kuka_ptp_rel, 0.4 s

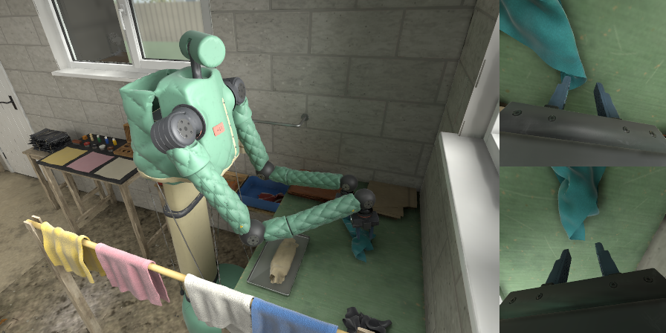R joints 26 -5 -27 83 4 -101 -82, 800 52 937, 13 0 -99, 93 34 13, 44. L joints 10 14 -11 97 16 -103 -78, 689 275 849, 0 0 -100, -100 0 0, 42. Torso joints 945. Base. Camera 758 -1065 1974, -35 77 -53, 92 38 -6

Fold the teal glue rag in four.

R: PTP_REL {A1 1.91, A2 2.65, A3 -2.95, A4 -3.00, A5 5.46, A6 0.94, A7 -12.50}
L: PTP_REL {A1 1.98, A2 -0.06, A3 -0.17, A4 0.75, A5 0.50, A6 -2.64, A7 -1.42}
